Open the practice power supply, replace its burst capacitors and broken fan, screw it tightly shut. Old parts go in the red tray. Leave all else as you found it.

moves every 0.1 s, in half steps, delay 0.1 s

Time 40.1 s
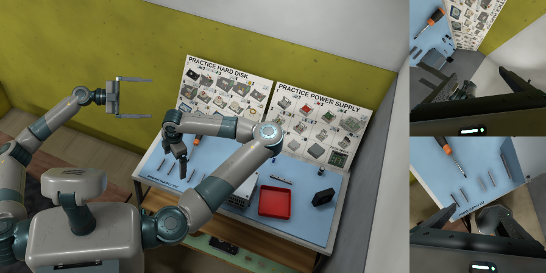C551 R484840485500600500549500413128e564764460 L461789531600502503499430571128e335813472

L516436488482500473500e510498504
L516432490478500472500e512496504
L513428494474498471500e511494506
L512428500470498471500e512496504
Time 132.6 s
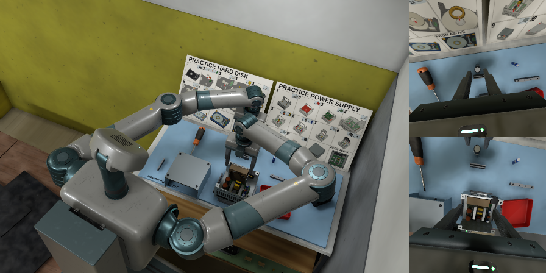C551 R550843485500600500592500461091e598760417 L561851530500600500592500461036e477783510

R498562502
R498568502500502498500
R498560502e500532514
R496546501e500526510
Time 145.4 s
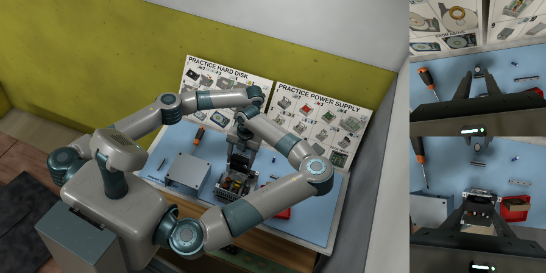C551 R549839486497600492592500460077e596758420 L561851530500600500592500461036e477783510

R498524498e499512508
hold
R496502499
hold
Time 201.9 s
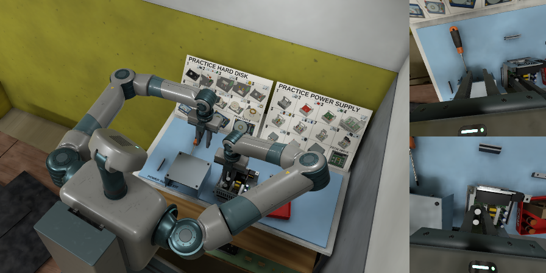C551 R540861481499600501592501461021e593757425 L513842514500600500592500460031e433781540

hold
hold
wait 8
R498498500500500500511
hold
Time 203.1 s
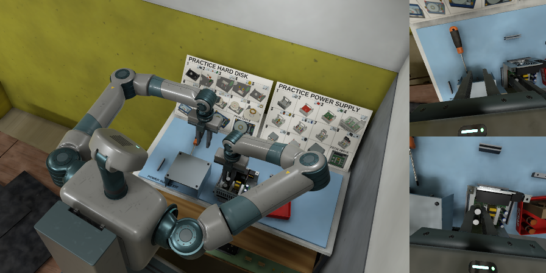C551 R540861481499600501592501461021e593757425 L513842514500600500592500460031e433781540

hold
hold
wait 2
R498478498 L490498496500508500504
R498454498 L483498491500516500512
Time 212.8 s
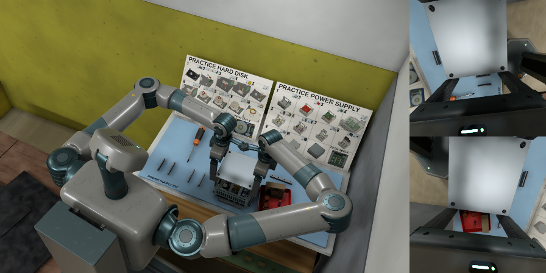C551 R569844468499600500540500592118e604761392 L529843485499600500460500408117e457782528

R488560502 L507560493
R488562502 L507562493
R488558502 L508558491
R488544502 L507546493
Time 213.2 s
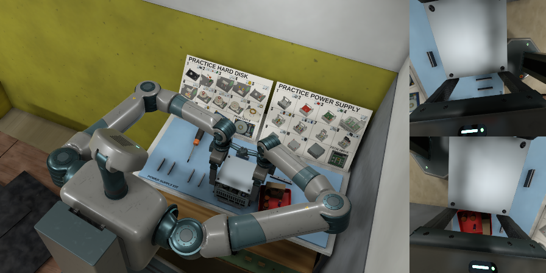C551 R569853468499600500540500592118e605766393 L529853485498600500460500408117e456788528

R488532502 L508532491
L507516493
hold
hold
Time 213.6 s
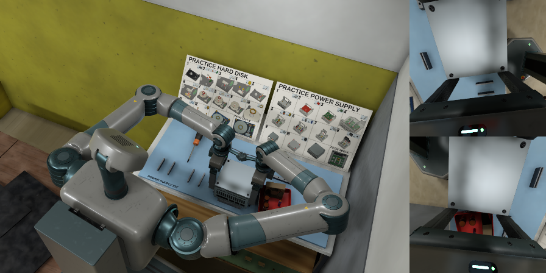C551 R569859468499600500540500592118e605768394 L529859485498600500460500408117e456791528

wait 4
R489496502 L509496493
R491498503 L509498493
hold
R491500503 L509500493
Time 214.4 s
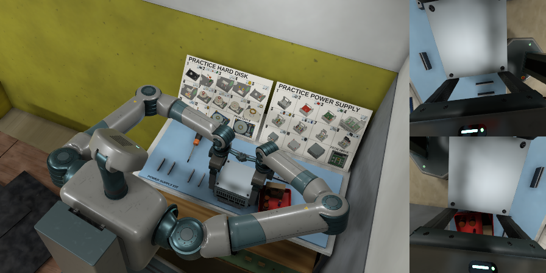C551 R569860468499600500540500592118e605768394 L529859485499600500460500408117e456791528

R489500502 L510500491
R491500503 L510500491
hold
hold
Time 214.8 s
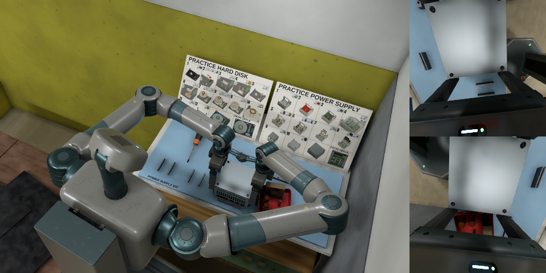C551 R569860468499600500540500592118e605769394 L529859485499600500460500408118e456791528

hold
hold
hold
L510498491
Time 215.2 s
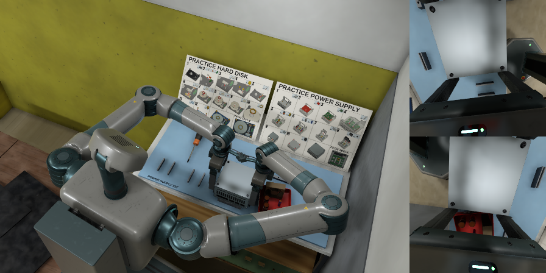C551 R569860468499600500540500592118e605769394 L529859485499600500460500408118e456791528

hold
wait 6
R489496504 L507498493
hold
hold
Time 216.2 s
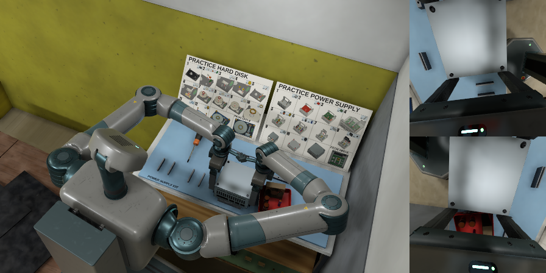C551 R569860468499600500540500592118e605769394 L529859485499600500461500408118e456791528

hold
hold
hold
hold
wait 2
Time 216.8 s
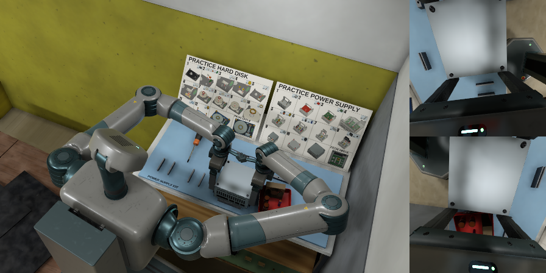C551 R569860468499600500540500592118e605769394 L529860485499600500461500408118e456791528

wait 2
R488494502
L506496491e509492495
R486494502498500502500e495490517 L506496491498500500500
Re495490517
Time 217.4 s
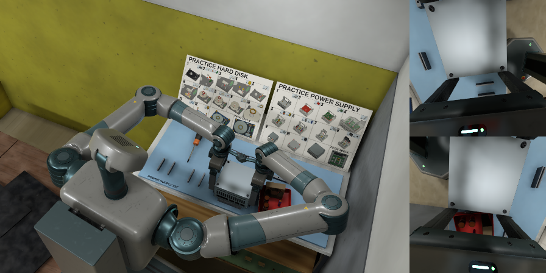C551 R569861468499600500540500592118e605769394 L529860485499600500461500408118e456791528

R486492502 L506494491
L506494491
hold
hold
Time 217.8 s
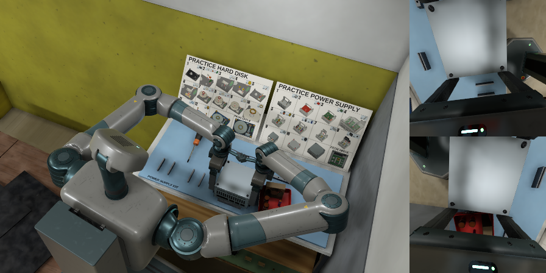C551 R569861468499600500540501592118e605768395 L529860485498600500461499408118e456790528

hold
hold
R487494504
hold
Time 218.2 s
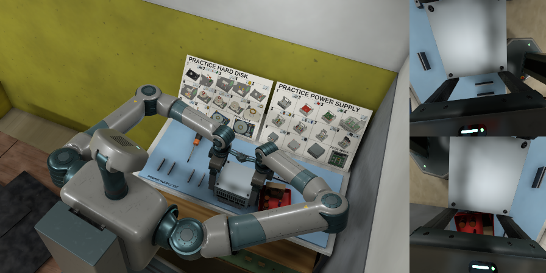C551 R569860468499600499539501592118e605767395 L528860485498600500461499408118e456790528

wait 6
R487496504502500500500 L507496493
L507498493502500498500
R487498506504500499500 L507500493
R487500506 L507502495503500496500
R487498504 L507500493
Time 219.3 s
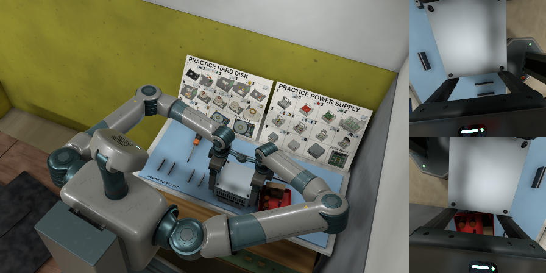C551 R569861468499600501539499592118e605768395 L529860485499600501461500408118e456790528

R486498502 L506500491500500498500
hold
R486498500 L504500488
R484498499 L504500488498500502500
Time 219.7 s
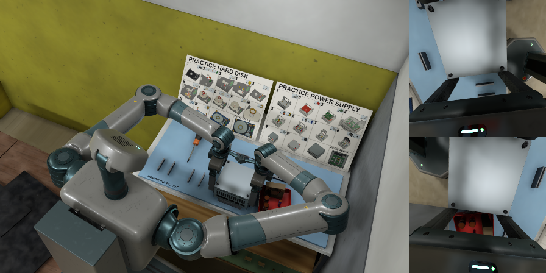C551 R569861468500600502539498592118e605768394 L529860485499600502460501408118e456790528

R484498497497500504500 L504500487
hold
hold
L504500488
hold
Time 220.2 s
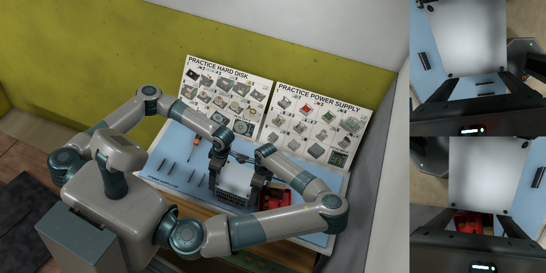C551 R569861468500600502539498592118e605768394 L529860485499600501460501408117e457791528

hold
L504500488498500500500
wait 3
L504498487
R483496495
L503498484
R483496493 L503496484
hold
hold
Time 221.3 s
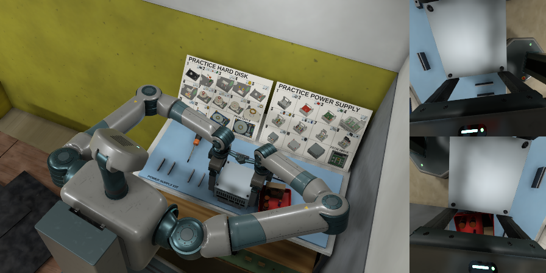C551 R568861467500600501539499592117e605768394 L528860484499600501461500408117e457791528

hold
hold
hold
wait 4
R486496502 L506498491
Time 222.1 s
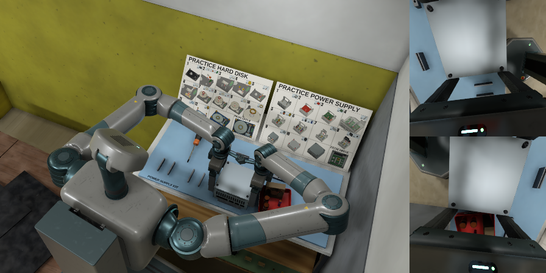C551 R568861467500600501539499592117e605768394 L528860484498600500461500408117e457791528

R486498502 L505498493
R487500504 L507500493
L507502495
R487500504
R487500504
hold
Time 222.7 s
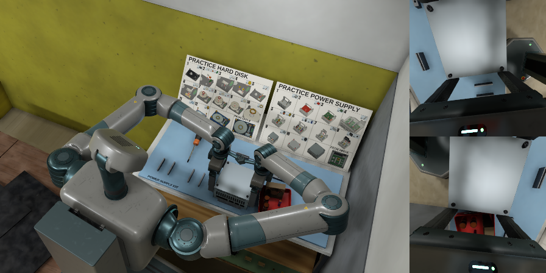C551 R568861467500600501539499592117e605768394 L528861484499600500461500408117e456791528

hold
R492500501 L503500496
R498500500 L496500497
R503500496 L492500501
R507500495 L488500502
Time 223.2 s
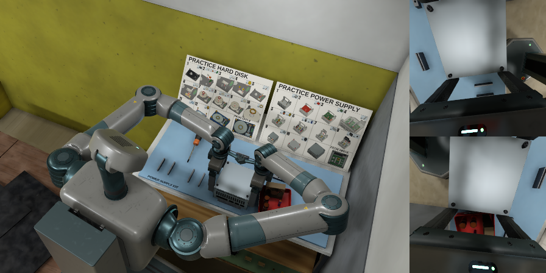C551 R568861467499600501539499592117e605768394 L528861484499600500461500408118e456791528

hold
hold
hold
L496496499
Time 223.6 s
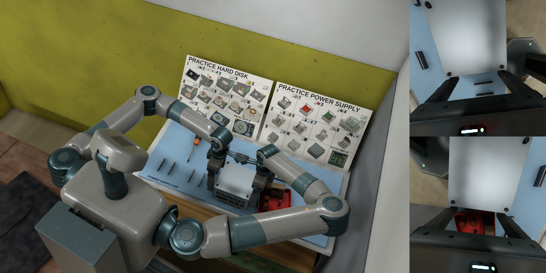C551 R569861466499600501539500592118e605769393 L527861485499600500460500408118e455791529

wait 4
L496498499
hold
R496498499
hold
hold
R496466501 L496468501
R496432501500500500494 L496436501500500500497
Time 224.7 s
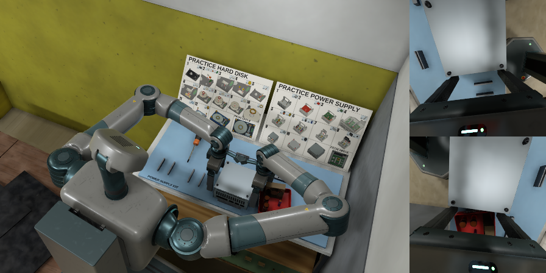C551 R569861466499600500539500592118e605768393 L527860485499600500460500408118e455791529

R498400502500498500500 L495402503500498500500
R499392496500496500477e494452485 L497392504500492500480
R501408492500488500500 L501410506500474500500
R504436488498482498477 L507440509500456500477
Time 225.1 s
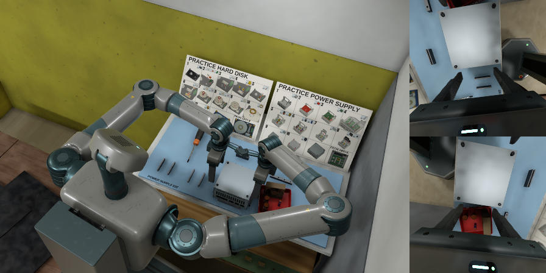C551 R569846466498600501537500593089e605762390 L527845485499600500464500407094e455782529

R506466487498478498500 L512472512500440500500
R507486485498476498477 L516490515500432500479
R507494485500474500500 L516498515500426498500
R507498483500472500479 L516502515500422498478e503500496
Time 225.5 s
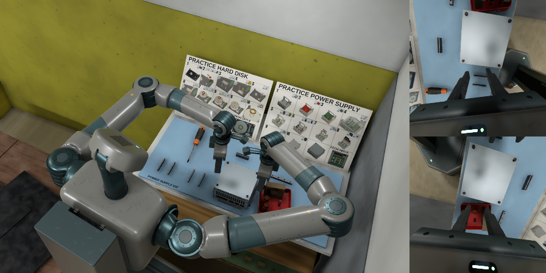C551 R571842464499600500526500597042e605760388 L529842488499600500498500400050e456780529

R505500481500468498500 L517504517500414498500e507502497
R502502478500462498494 L521504520500406500487e511502494
R492504474500444498500 L524506524500388500500e511506494
R481508469498424500500 L528508527500374500500e513506492
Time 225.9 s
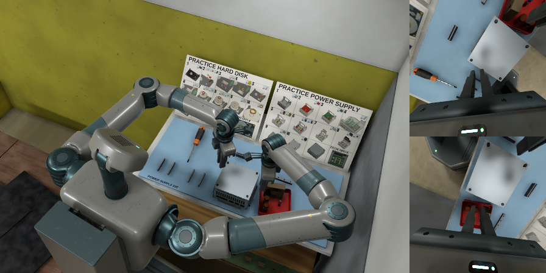C551 R571842461500600500506500600015e605761384 L533843490499600499546500411015e457780528

R461510467500402500500 L530508527502368500500e514504490
R442510468500388500500 L530508527502370500500e518504489
R429510476500392500500 L525506522502388498500
R425510486500406500500 L519508517500410498500
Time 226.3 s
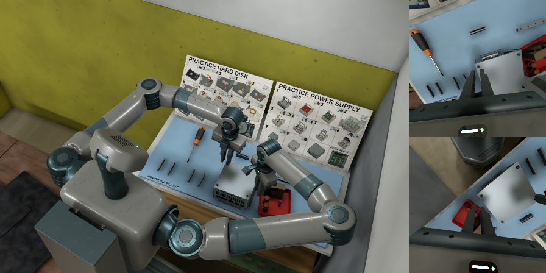C551 R565844457500600500453500588015e605763384 L538845495499600500592501461015e459781526

R440518494500436500500 L510516512500442498500
R460528498500462500500 L505528507500468500500
R480530499e499510520 L500530502500486500500
R490528498 L498526500
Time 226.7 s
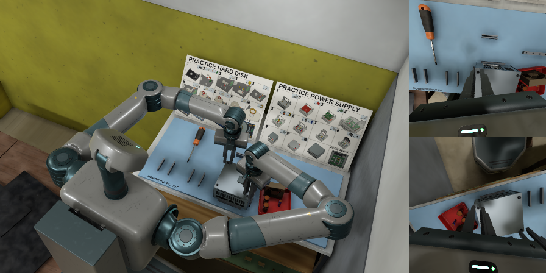C551 R557848456500600500430500571015e605764388 L539848496499600499599500485015e460783526

L498516500
hold
hold
hold
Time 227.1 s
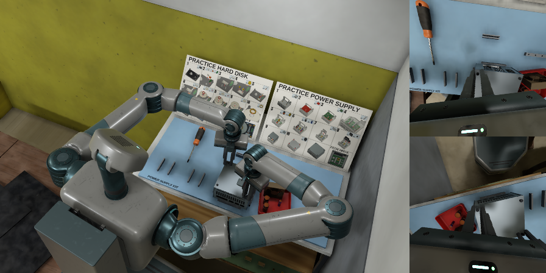C551 R557850456500600500429500570015e605764389 L539850496500600499599500486015e460785526

hold
R498500500500500500485 L498502500500500500485
hold
hold
hold
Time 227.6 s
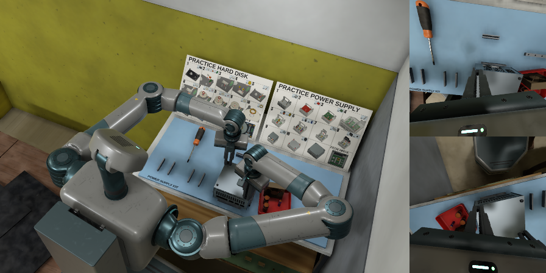C551 R557850456500600500429500570008e605764389 L539850496500600500599500486008e460785526

R496500501500504500500 L496500499500504500500
R496498501500524500500 L496500499500524500500
R496498501500550500500 L496500499500550500500
R496498501500590500500 L496500499500590500500
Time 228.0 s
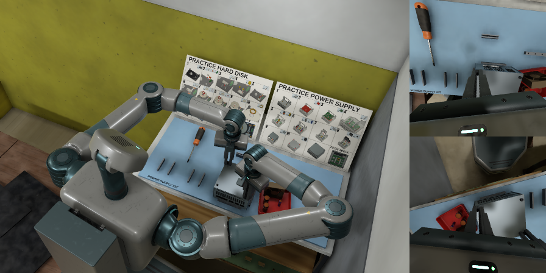C551 R557850456500600499436501577008e605764389 L539850496500600500597500477008e460785526

R496498501500622500500e500500502 L496500499500622500500e501496496
R496498501500644500500 L496500499500644500500
R496498499500654500500e500492498 L496500499500654500500
R496498499500656500500 L496500499500656500500
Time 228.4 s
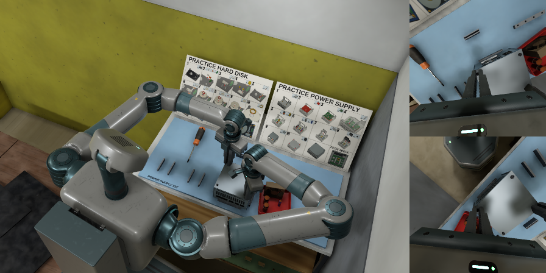C551 R557850456500600500499500600008e605764389 L540850496500600500560500420008e460784526

R496498499500658500500 L496500499498656500500
R496498499500658500500e500498502 L496500499498658500500e502498498
R496498499500658500500 L496500499500658500500
R496498499500658500500 L496500499500658500500
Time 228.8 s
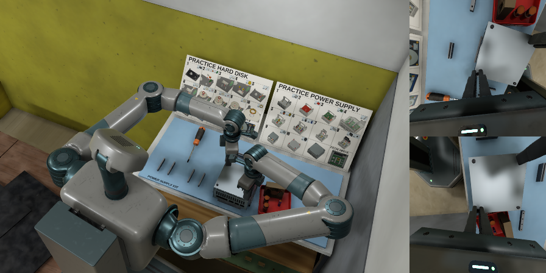C551 R557850456500600500574500567008e605764389 L540850496500600500480500402008e460783526

R496498499500658500500e500498502 L496500501500658500500
R496498499500658500500 L496500501500658500500
R496498499500658500500 L496500501498658500500e502500498
R496498499500658500500 L496500501500658500500
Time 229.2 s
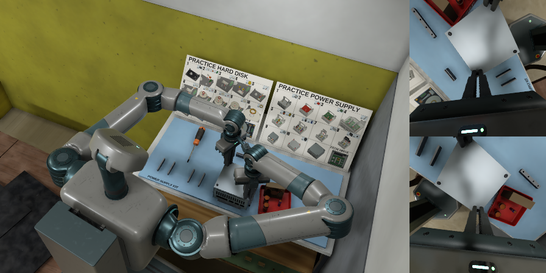C551 R557850456500600500599500489008e605763389 L539850496500600500414500450008e459783526

R496498499500658500500e500498500 L496500501500658500500
R496498499500658500500 L496500501500658500500
R496498499500658500500e498496502 L498500502498658500500e501500496
R496498499500658500500 L498500502498658500500
